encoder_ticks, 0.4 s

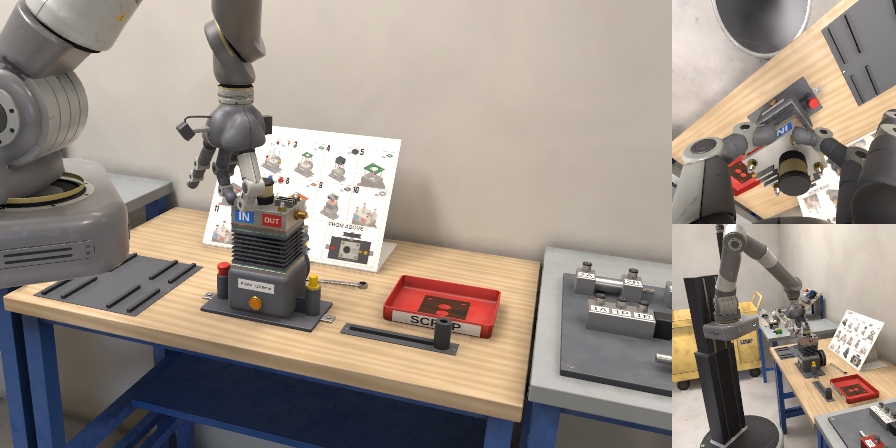R joints 33 35 74 133 -62 55 -37, 384 197 996, 0 0 -100, -12 99 0, 18, tips 0 -21 158, 30 124 157, 0 20 160, -30 124 157. Torso joints 821. Base. Camera 46 -879 1354, 42 85 -33, 90 -43 4
2422,2443,2887,3560,1338,2674,1623,18,0,-21,158,30,124,157,0,20,160,-30,124,157,821,0,0,2048

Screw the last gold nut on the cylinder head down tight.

2391,2462,2866,3521,1328,2696,1611,19,0,-22,158,30,124,157,0,20,160,-30,124,158,820,0,0,2048
